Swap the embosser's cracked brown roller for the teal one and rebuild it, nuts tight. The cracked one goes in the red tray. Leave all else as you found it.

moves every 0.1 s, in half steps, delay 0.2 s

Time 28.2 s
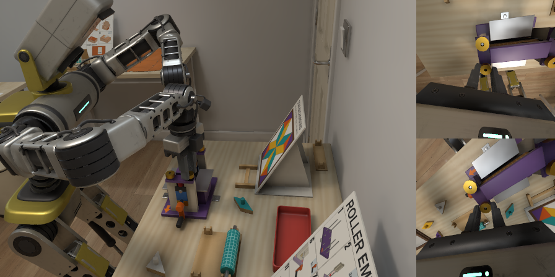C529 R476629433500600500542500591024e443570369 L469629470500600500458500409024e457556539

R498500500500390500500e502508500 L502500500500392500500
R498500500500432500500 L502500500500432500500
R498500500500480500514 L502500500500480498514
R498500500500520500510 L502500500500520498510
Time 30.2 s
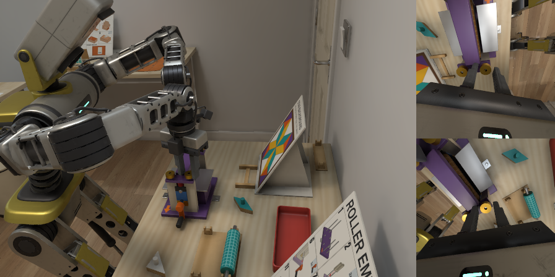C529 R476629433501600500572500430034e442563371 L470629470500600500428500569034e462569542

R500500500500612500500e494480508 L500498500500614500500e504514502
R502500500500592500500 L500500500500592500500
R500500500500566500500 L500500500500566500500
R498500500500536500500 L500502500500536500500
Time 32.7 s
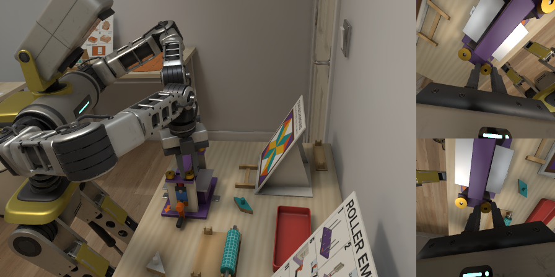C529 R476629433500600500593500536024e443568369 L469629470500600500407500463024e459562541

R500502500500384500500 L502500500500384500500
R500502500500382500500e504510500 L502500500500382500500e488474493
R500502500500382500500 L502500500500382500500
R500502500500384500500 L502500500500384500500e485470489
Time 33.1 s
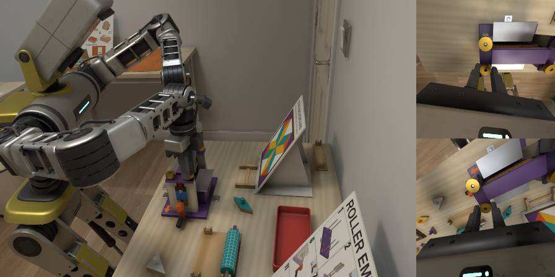C529 R476628433500600500532500595024e443571369 L469629470500600500469500405024e457556539

R500502500500410500500 L502500500500410500500
R500502500500456500500 L502500500500456500500
R500502500500502500514 L502500500500502500515
R500502500500536500510 L502500500500536498510
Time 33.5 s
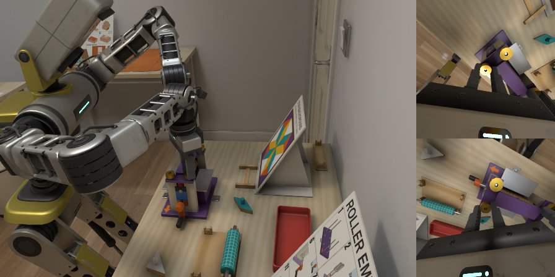C529 R476628433500600500454500589024e444574369 L469629470500600500547500412024e454550537

R500500500500566500500e498488502 L500500500500566500500
R500498500500594500500 L498500500500594500500e511522509
R500498500500610500500 L500500500500612500500
R500500500500616500500e498486502 L500500500500616500500e512528507
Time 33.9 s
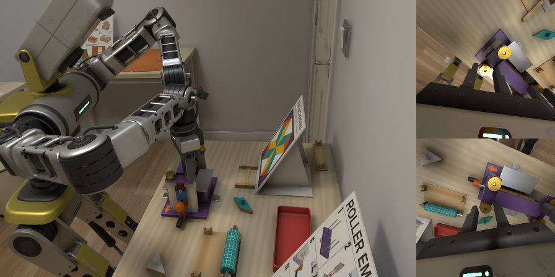C529 R476629433500600500483500599034e444572369 L470629470500600500518500402034e456554538

R500500500500618500500 L500500500500616500500
R500500500500616500500 L500500500500616500500e510524507
R500500500500616500500 L500502500500616500500
R500500500500616500500e496482504 L500500500500618500500e508522506
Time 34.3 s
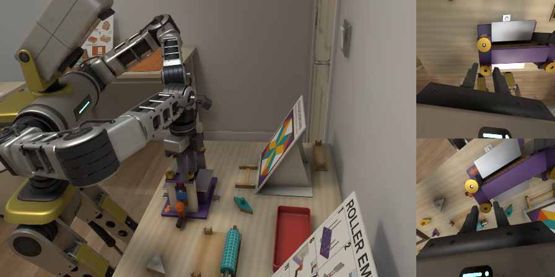C529 R476629433500600500556500583034e443570369 L470629470500600500445500417034e458558540

R500500500500618500500 L500500500500618500500
R500500500500618500500 L500500500500616500500e506520504
R500500500500616502500e496482506 L500502500500616500500
R500500500500616500500 L500500500500616500500
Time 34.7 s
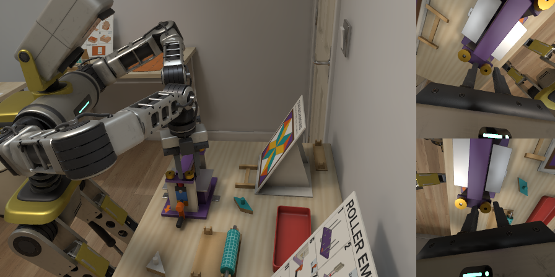C529 R476629433501600500599499510034e442567369 L469629470500600500401500490034e460564541

R500500500500616500500 L500500500500616500500e506518504
R500500500500616500500 L500500500500616498500
R500500500500618500500e496480508 L500500500500618498500
R500500500500618500500 L500500500500618500500
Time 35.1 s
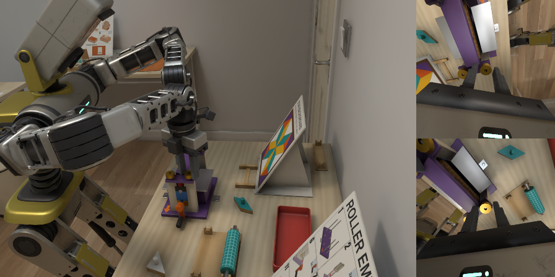C529 R476629433500600500564500423034e442563371 L470629470500600500436500577034e462569542

R500500500500604500500 L500500500500604500500e502512502
R500500500500580500500e494482506 L500500500500580500500
R500500500500550500466 L500500502500550500466
R500500500500522500500 L500500500500522500500
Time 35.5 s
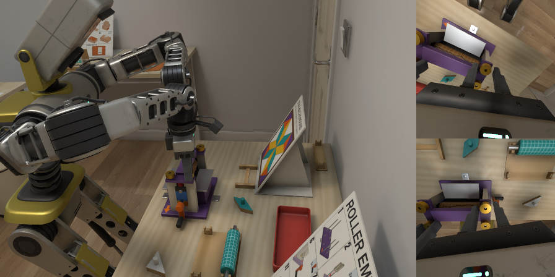C529 R476629433500600499495499400034e441560372 L470629470500600500504500600034e462572542

R500500500
hold
R500500500500472500500 L500500500500472500500
R500500500500426500500 L500500500500426500500
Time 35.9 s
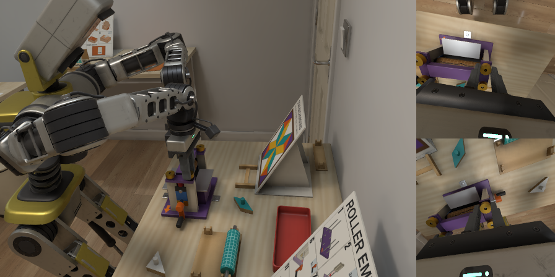C529 R476629433500600499472500404024e440558373 L469629470500600500527500596024e463572542

R500500500500394500500e504518492 L500500500500394500500e496484498
R500500500500386500500 L500502500500386500500
R500500500500384500500e504518494 L500502500500384500500e496480498
R500500500500382502500 L500502500500382500500
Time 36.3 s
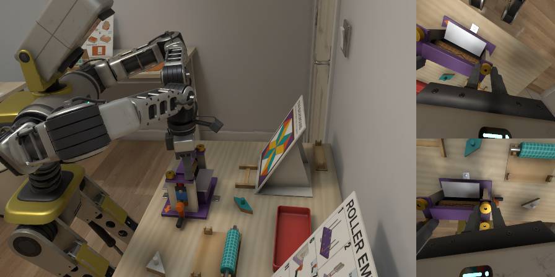C529 R476629433500600500519499402024e441561372 L469629470500600500481500598024e462571542

R500500500500382500500e504516496 L500502500500384500500e494480496
R500500500500384500500 L500502500500384500500
R500500500500384500500 L500502500500382500500e494478496
R500500500500384500500 L500502500500382500500
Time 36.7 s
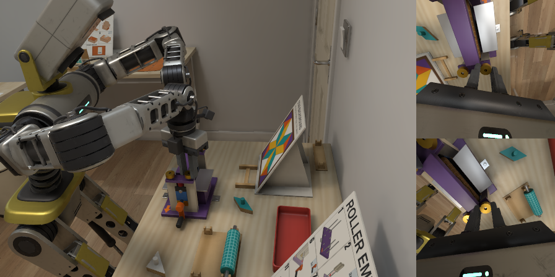C529 R476629433501600500592499462024e442566370 L469629470500600500408500538024e461565542

R500502500500384500500e504514498 L500502500500384500500e492478494
R500502500500382502500 L500502500500384500500
R500502500500382500500e504512498 L500502500500384500500e491478490
R500502500500384500500 L502502500500384500500
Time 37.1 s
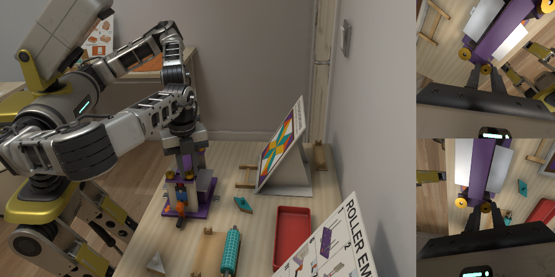C529 R476628433500600500589500546024e443569369 L469629470500600500412500453024e459561541

R500502500500384500500 L502502500500382500500e490474493
R500502500500382500500 L502502500500382500500
R500502500500382500500e502510500 L502502500500384500500e485470489
R500502500500384500500 L502502500500384500500
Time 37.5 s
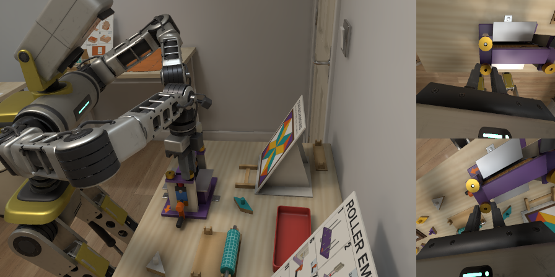C529 R476628433500600500532500595024e443571369 L469629470500600500469500405024e457557539

R500498500500410500500 L500500500500408500500
R500494500500456500500 L500494500500456500500
R500492500 L500492500
hold
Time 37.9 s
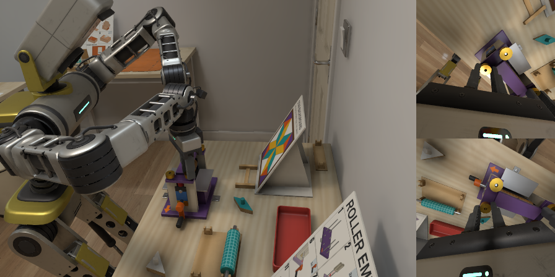C529 R475628433500600500454500589024e444574368 L469629470500600500547500412024e455551537

R500498500500500500500
hold
hold
R500488500500502500500 L500488500
R500478498500508500500 L500478502500504500500
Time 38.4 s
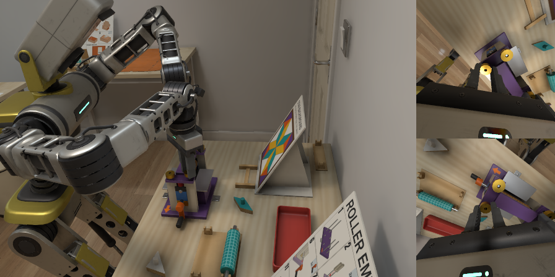C529 R475627433500600500449500586024e444574368 L469628470500600500551500414024e454550537

R495478486500528500500e487484491 L503478510500524500500e495494512
R488488469500552500500e477486475 L505488522500550500500e497506524
R481502445500578500500e462496458 L508502540500576500500e503522544
R476514429500594502500e449506445 L511518555500594500500e503536558
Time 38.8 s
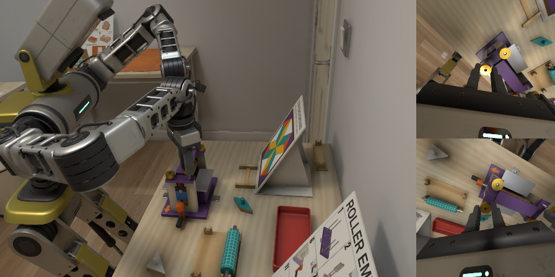C529 R474623430500600500468500595024e441571366 L470624473500600500534500406024e453550540

R473522423500602500500e443512443 L513530559500602500500e501542558
R474532427498604500500e441518449 L511542553502606500500e503544552
R476544437498606502500e452522459 L508552542502608500500e506546538
R483554451500606502500e462524470 L506562528500606500500e509546525
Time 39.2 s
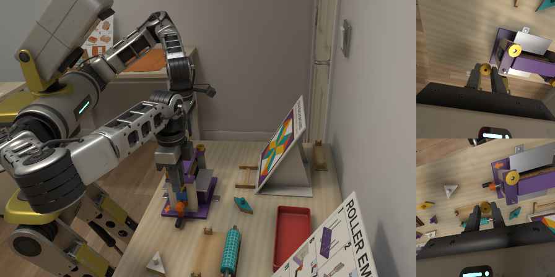C529 R470627416501600501532499595024e432572357 L472628483500600500470500404024e454556550

R488568469500604500500e475526479 L503570516500606500500e513548511
R493576480500604500500e489528489 L502574508500606500500e514548503
R497582490500600500500e502528496 L500574502500602500500e516546495
R500580496500592500500e508526502 L500568500500592500500e514540495
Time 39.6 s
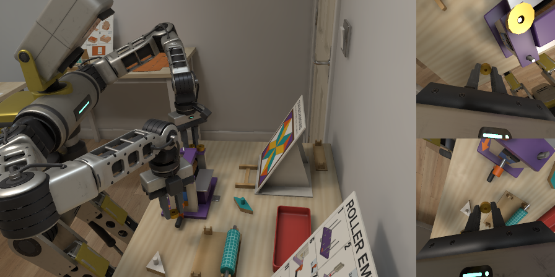C529 R466640407500600500590500544024e423578349 L473643489500600500411500455024e456567556

R500564500500568500500 L500554500500568498500e510530493
R500544500500542500500 L500540500500542498500e506520498
R500530500500520500500 L500530500500520500500
R500524500 L500524500500506500500
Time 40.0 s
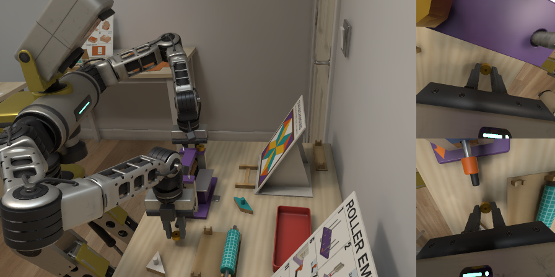C529 R466656406500600500599500486024e424583349 L473656489500600500401500513024e459575555

R500514500 L500514500
R498504500500500500515 L498504500500500500515
R500502500500500500512 L498502500500500500512
hold
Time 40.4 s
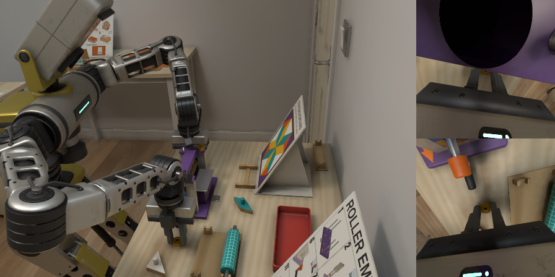C529 R466660406500600500598500480033e425585350 L473660489500600500402500519029e460578554

hold
R500496500 L500498500
R500484500500502500500 L502486500500502500500
R500466500500512500500 L502470500500508500500
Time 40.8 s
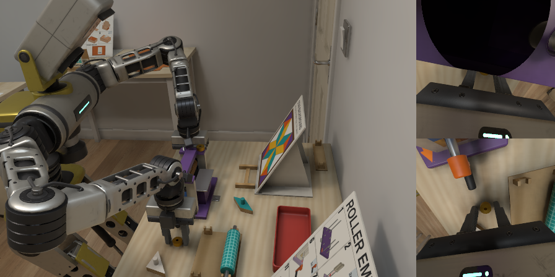C529 R466660406500600500598500481036e425585350 L473660489500600500402500519036e460578554

R500442500500542500500 L500452500500534500500
R500424502500574500500 L500438500500564500500
R500410502500592500500e492464500 L500424500500586500500e486466509
R498408504500600500500e494460502 L500416498500600502500e486464509
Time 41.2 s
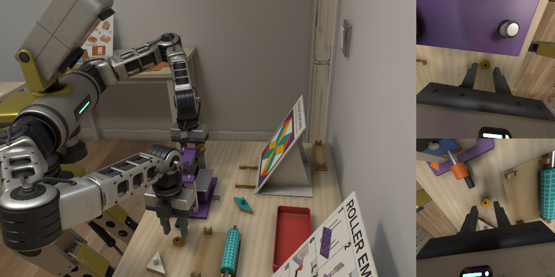C529 R466650406500600500591500460036e424583349 L473652489500600500407500536036e459576555

R497414516500602500500e505462510 L502414494500606500500e488470505
R498424528500602502500e515462517 L505420488500606500500e494476496
R497436544500604502500e526460527 L511428477500606500500e503482482
R493446558500604500500e532456534 L516438463500606500500e512486465
